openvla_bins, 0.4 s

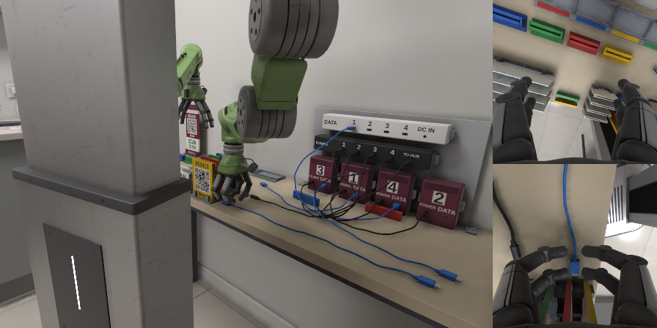R -42 113 913, -3 96 26, -66 18 -73, 18, tips 19 -17 131, 18 17 131, -18 17 131, -18 -17 131. L -211 -164 1202, -2 96 28, 89 15 -44, 126, tips 18 74 147, 18 -74 147, -18 -74 147, -18 74 147. Base. Camera 367, 2 -97 -26

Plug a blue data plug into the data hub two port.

128 130 128 128 128 128 36 128 128 128 128 128 128 128 128 128 128 128 128 128 128 128 128 128 128 255 128 128 128 128 128 128 128 128 128 128 128 128 128 128 128
